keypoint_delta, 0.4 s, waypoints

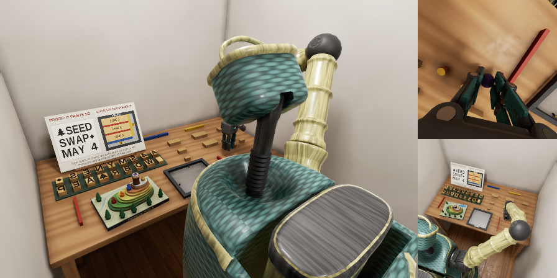R 139 675 1139, 0 100 -1, -63 -1 -77, 24. Base. Camera 740, 2 49 87, 100 -5 0

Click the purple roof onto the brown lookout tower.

R386448400484499482515500520 B500500500
